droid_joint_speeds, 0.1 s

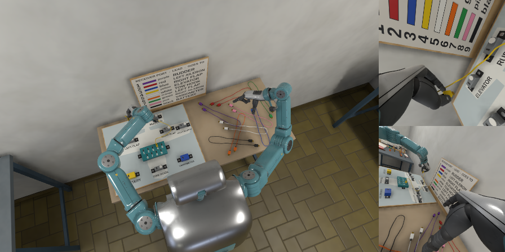R joints 66 60 -1 89 100 -106 -11, 471 -389 250, -4 30 -95, 75 63 17, 72, tips 15 -12 123, 16 105 124, 6 44 74. L joints 115 22 -100 78 55 -90 44, 663 212 156, 0 56 -83, -100 0 0, 4, tips 17 -34 124, 15 -61 125, 6 -45 64. Torso joints 226. Base. Camera -43 74 1356, 41 -13 -90, -33 -94 -2

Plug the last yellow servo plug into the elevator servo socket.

[0.01, -0.01, -0.01, -0.01, -0.01, 0.00, 0.00, 0.25, 0.000, 0.000, 0.000, 0.000, 0.000, 0.000, 0.000, 0.000, 0.000, -0.19, -0.09, -0.05, -0.26, -0.13, 0.20, -0.02, 1.00, 0.000, 0.000, 0.000, 0.000, 0.000, 0.000, 0.000, 0.000, 0.000, 0.000, 0.001, 0.003, 0.00]
